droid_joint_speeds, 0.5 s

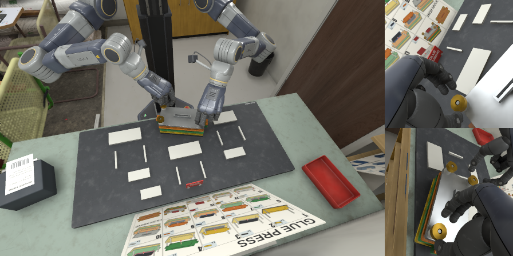R joints 45 70 -79 115 73 -70 4, 407 -50 128, 0 0 -100, 47 88 0, 34, tips 15 23 124, 24 72 126, 6 71 125, -10 40 66, -21 39 59. L joints 38 67 -71 99 58 -75 17, 521 81 129, 0 0 -100, -81 59 0, 34, tips 15 -23 124, 24 -71 125, 6 -72 126, -10 -40 66, -22 -39 60. Torso joints 545. Base. Camera 870 -79 654, -51 18 -84, 25 97 5

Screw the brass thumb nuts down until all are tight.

[0.02, -0.06, -0.06, 0.00, -0.07, 0.04, -0.02, 0.64, 0.000, 0.000, 0.000, 0.000, 0.000, 0.000, 0.000, 0.000, 0.000, 0.000, 0.000, 0.000, 0.000, 0.000, 0.000, 0.00, -0.06, -0.04, -0.01, -0.06, 0.04, 0.00, 0.65, 0.000, 0.000, 0.000, 0.000, 0.000, 0.000, 0.000, 0.000, 0.000, 0.000, 0.000, 0.000, 0.000, 0.000, 0.000, 0.000, 0.000, 0.000, 0.000]
